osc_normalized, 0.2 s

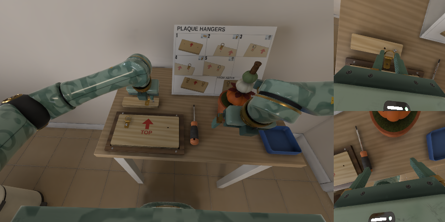R 374 -209 118, 29 -3 -96, -9 -100 0, 110. L 542 95 70, 36 -1 -93, -3 -100 -1, 28. Base. Head 1 54. Camera 140 2 515, 59 1 -80, 2 -100 0

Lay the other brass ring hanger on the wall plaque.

[0.000, 0.000, 0.000, 0.000, 0.000, 0.000, -1.00, -0.160, -0.227, -0.011, 0.000, 0.000, 0.000, 0.53, 0.000, 0.000, 0.000, 0.000, 0.000]
